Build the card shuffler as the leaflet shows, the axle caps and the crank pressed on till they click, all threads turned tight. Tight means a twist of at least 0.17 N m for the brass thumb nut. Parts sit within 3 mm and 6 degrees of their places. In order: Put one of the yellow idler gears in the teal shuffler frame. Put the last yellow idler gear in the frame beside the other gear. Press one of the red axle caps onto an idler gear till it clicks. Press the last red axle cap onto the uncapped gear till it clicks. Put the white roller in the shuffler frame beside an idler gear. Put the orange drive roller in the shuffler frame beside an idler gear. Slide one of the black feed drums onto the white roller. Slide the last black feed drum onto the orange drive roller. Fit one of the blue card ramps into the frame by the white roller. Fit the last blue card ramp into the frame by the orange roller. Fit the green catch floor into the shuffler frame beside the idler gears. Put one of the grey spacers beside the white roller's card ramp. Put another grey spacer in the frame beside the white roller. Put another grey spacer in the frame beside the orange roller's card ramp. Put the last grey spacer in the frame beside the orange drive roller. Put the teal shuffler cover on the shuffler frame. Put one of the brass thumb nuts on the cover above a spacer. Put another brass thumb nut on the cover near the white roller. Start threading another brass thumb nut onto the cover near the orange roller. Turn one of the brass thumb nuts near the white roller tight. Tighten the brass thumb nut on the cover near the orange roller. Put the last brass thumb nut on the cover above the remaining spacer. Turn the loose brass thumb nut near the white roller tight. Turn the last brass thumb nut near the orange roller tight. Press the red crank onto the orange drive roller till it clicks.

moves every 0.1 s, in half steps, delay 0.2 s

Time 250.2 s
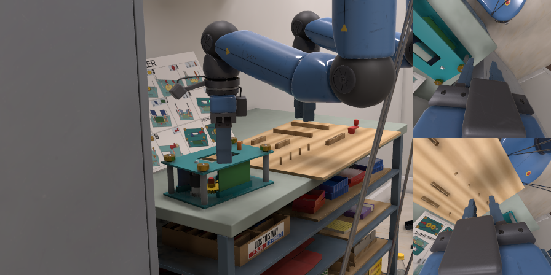C513 R560582628498600498539499408031e609532567 L502581532500600500505500400039e557531471

R563516588502478499500 L507500414498466501500
R563516585503480500500 L507500427498472501500
R563516585501480502500 L504500443498480501500
R564516587500478500500 L502500469498488501500
R563514588502478499500
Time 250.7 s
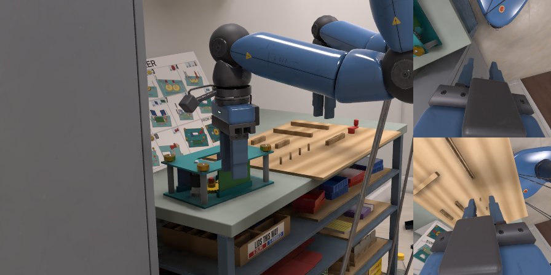C513 R577587652497600498556500417031e604532579 L505581509500600501534501406039e572528465

R563516588502478499500
R561516586500478500500
R559516583500480500500
R558518579502482499500
R547520562502486499500
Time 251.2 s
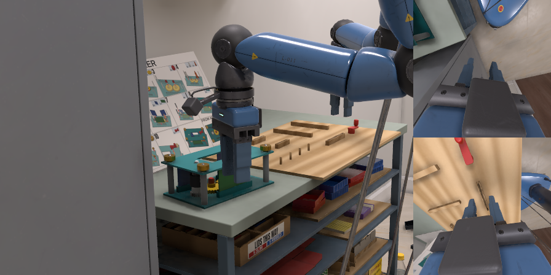C513 R594591675497600497572500431031e604527600 L505581507500600500538500407039e573528464

R533518543500490500500
R516512523500494500500
R505504507502498499500 L499500498
hold
hold
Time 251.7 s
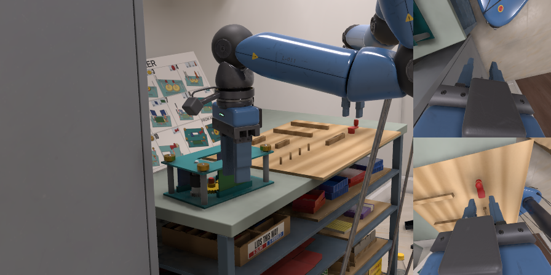C513 R604596688497600496579500438031e606523611 L505581507500600500537500407039e573528464

R500498500
hold
R498514501
R497538502498500501500
R497550500497502502500
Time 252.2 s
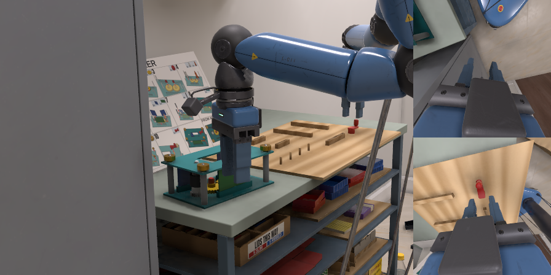C513 R604596688497600497579500438031e606523611 L505581507500600500537500407039e573528464

R499548498
R499534498
R500514500
hold
hold
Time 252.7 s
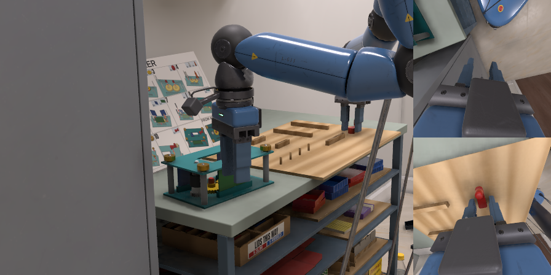C513 R603607688496600495578500437031e606520615 L505581507500600500537500407039e573528464

R500500500500500500468
R500500500
hold
hold
hold
hold
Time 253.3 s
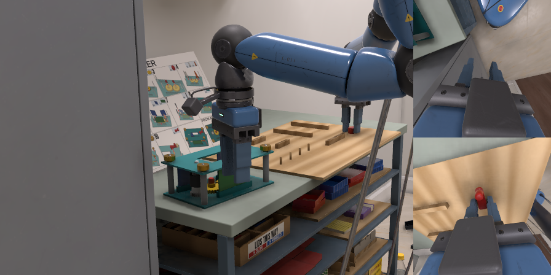C513 R603607688496600496578500437019e606520615 L505581507500600500537500407039e573528464

R500496500
R500482500
R499466498
R488450486
R476440473500502500500
